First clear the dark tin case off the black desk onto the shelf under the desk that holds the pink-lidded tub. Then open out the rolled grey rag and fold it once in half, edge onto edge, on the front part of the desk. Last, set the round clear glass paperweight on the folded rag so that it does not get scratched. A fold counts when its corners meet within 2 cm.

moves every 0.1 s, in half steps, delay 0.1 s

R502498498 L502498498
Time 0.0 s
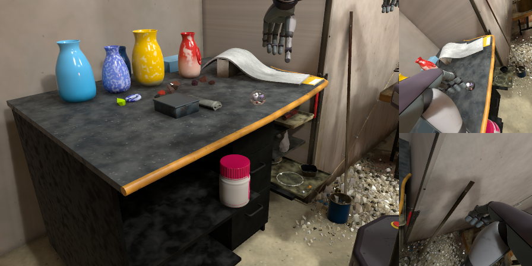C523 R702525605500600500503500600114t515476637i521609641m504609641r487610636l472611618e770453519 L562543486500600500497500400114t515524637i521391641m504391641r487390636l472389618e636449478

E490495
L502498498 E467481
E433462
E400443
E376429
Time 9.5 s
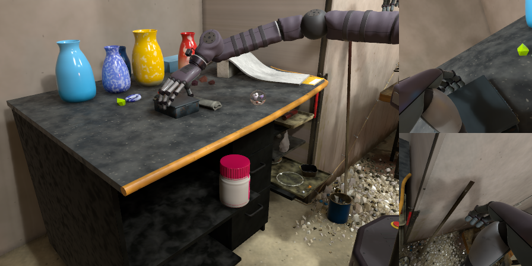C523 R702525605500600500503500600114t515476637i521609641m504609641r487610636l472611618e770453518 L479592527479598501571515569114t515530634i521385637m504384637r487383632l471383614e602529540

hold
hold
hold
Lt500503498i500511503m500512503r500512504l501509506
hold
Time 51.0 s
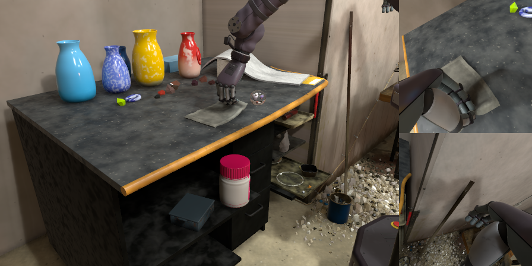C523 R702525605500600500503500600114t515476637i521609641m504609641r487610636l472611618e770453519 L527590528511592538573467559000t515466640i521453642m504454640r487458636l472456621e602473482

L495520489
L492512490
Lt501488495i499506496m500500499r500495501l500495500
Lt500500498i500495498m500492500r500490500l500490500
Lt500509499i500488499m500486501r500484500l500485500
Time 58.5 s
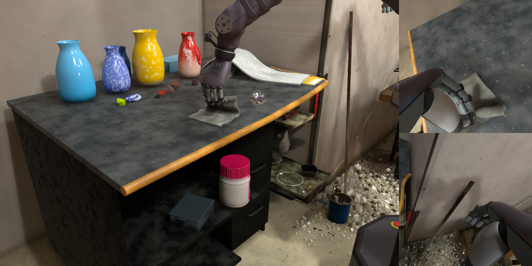C523 R702525605500600500503500600114t515476637i521609641m504609641r487610636l472611618e770453519 L514584512516587547563454563000t515468640i522454642m504454639r488458636l472455621e598477472

L456528443533508477500e453620410
L461530447529508479500e460622427
L472524459523506484500e470604448
L483518469515504489500t502482494i497511495e479578466
L492508483509502494500t501487496i498506496m500499500r500496500l500496500
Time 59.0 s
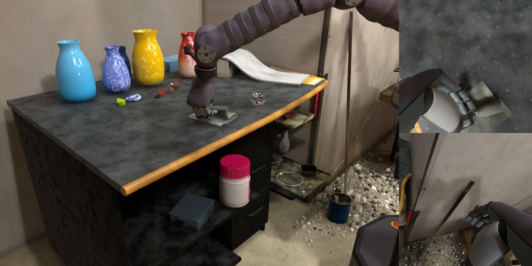C523 R702525605500600500503500600114t515476637i521609641m504609641r487610636l472611618e770453518 L507589502531572562557433548000t515468640i522454642m504454639r488458636l472455621e590500455

Lt501498498i499496498m500493501r500490500l500493500
Lt501505500i500489499m500489502r500490499l500489500
Lt501508500i499489499m500490501r500490500l501492499
Lt501508501i499491500m500494501r500492500l500492500
Lt500503500i500497500m500498500l500494500
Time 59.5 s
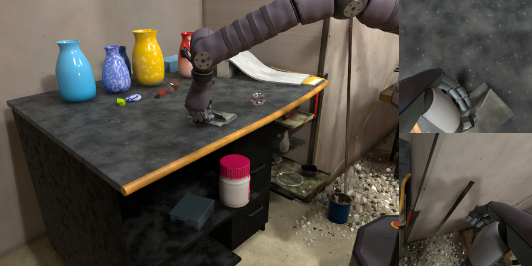C523 R702525605500600500503500600114t515476637i521609641m504609641r487610636l472611618e770453519 L506590501533569564556431546014t515472639i521443640m504443640r488446636l473444620e588505452

hold
L500498500i500501500
L498498496498498503500
L494498491494498505500
L487496479488496511500e503492499
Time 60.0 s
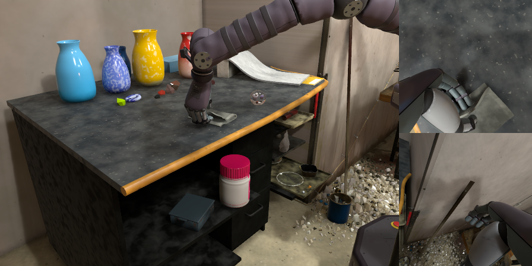C523 R702525605500600500503500600114t515476637i521609641m504609641r487610636l472611618e770453519 L505590501532570564556432546017t515474639i521442640m504442640r488442636l473439621e588505452

L480494472480494515500e503488502
L477488467474492521500e509472508
L477478470471492524500e511454520
L483460476470492526500
L490442483470492526500
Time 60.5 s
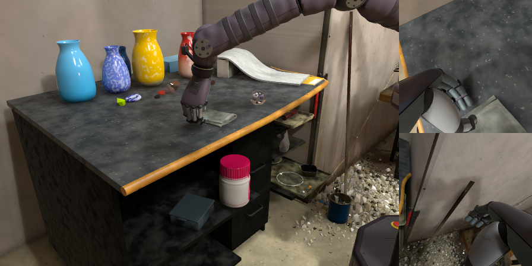C523 R702525605500600500503500600114t515476637i521609641m504609641r487610636l472611618e770453518 L501589494520582553561447558017t515474639i521442640m504442640r488442636l473439621e590501453

L497428491473492522500
L502424497475494519500
L503436499481496514500
L504452501486496510500
hold
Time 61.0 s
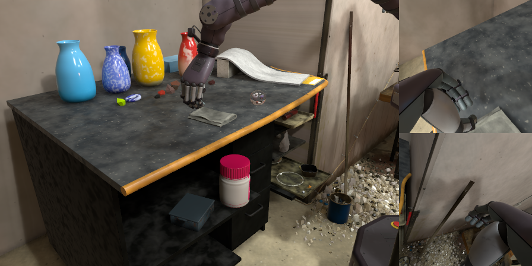C523 R702525605500600500503500600114t515476637i521609641m504609641r487610636l472611618e770453519 L499576492506592538565467569017t515474639i521442640m504442640r488442636l473439621e595485461

hold
L501494498
L501496498
hold
hold
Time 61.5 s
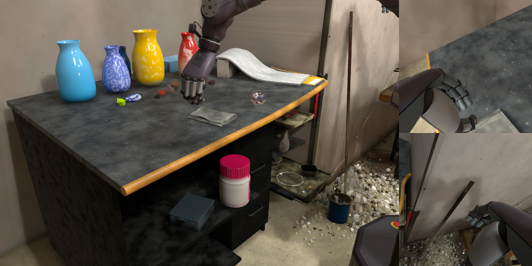C523 R702525605500600500503500600114t515476637i521609641m504609641r487610636l472611618e770453519 L499574492504593536564470570017t515474639i521442640m504442640r488442636l473439621e597483462

L511498505499502502500t500512500i500488500m500488500r500488500l500490500
L524498514498504503500t500524500i500476500m500478500r500480500l500480501
L545496530495506504500t500531500i500469500m500474500r500475501l500469500
L564496544494508505500t500524500m500479500
L581496558492510509500m500486500r500485500l500486499
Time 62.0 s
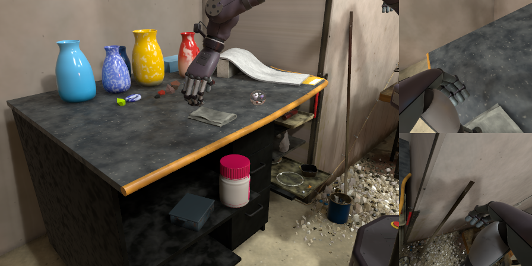C523 R702525605500600500503500600114t515476637i521609641m504609641r487610636l472611618e770453519 L503574495503594535566472569068t515500640i521415641m504418641r488420637l473414622e598480463

L595496567490512510500t500504500m500493500r500491499
L601496572489514509500i500499500
L605496574489514509500
L608496576489514509500
L611496578489514509500
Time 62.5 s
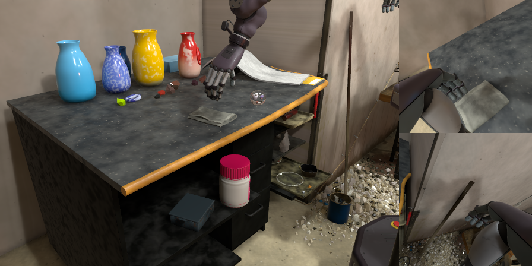C523 R702525605500600500503500600114t515476637i521609641m504609641r487610636l472611618e770453519 L522574509499596528574482565084t515508640i521409640m504409641r488408636l472405621e608467472

L611496578489516509500
L610496577489514509500
L607498573489514509500
L605498574489514509500
L597496567489514509500
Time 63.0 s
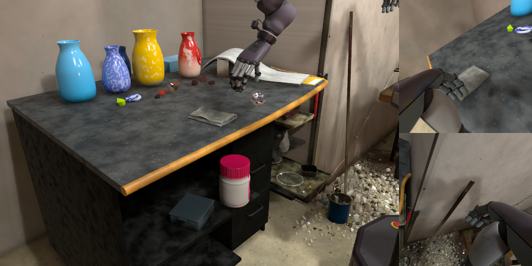C523 R702525605500600500503500600114t515476637i521609641m504609641r487610636l472611618e770453519 L543574525495598520581492558084t515508640i521409640m504409641r488408636l472405621e619458483

L586496561490512508500
L568496546493510507500
L548498533495506504500
L528498516
hold
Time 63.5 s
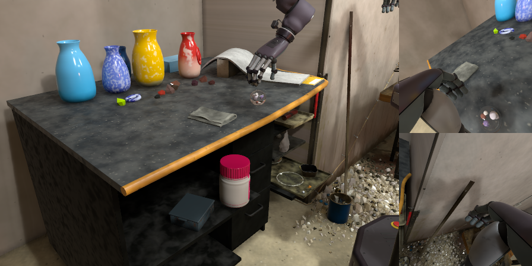C523 R702525605500600500503500600114t515476637i521609641m504609641r487610636l472611618e770453519 L558574535491598515585500552084t515508640i521409640m504409641r488408636l472405621e623455487

L506498502
hold
hold
hold
L498504503
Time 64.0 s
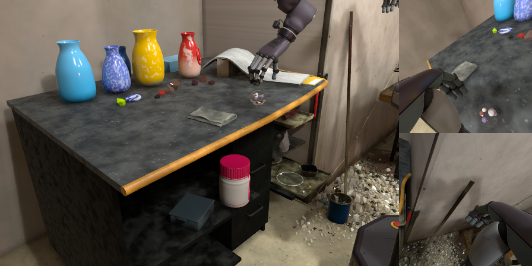C523 R702525605500600500503500600114t515476637i521609641m504609641r487610636l472611618e770453519 L559574536491599515585500552084t515508640i521409640m504409641r488408636l472405621e623455487

L496514509
L489532519
L485550526
L485562526e425558507
L488566521
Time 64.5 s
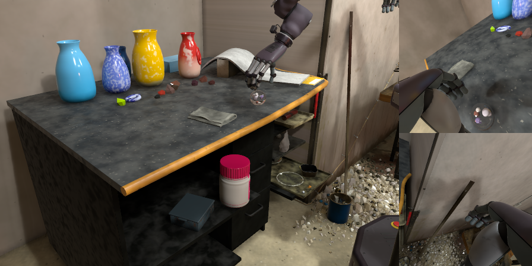C523 R702525605500600500503500600114t515476637i521609641m504609641r487610636l472611618e770453519 L557579539492599515585500552084t515508640i521409640m504409641r488408636l472405621e617459488

L494562513
L498554506
L502540501
L501528498
hold
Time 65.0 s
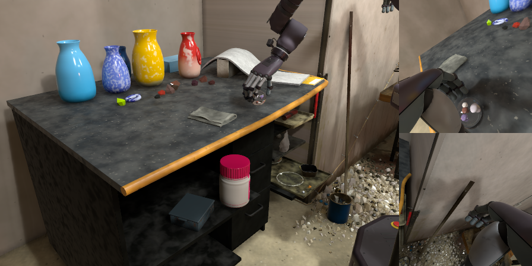C523 R702525605500600500503500600114t515476637i521609641m504609641r487610636l472611618e770453518 L555591542492599515585500552084t515508640i521409640m504409641r488408636l472405621e606469489

hold
hold
hold
Lt500489500i500512500m500512500r500512500l500511500
hold
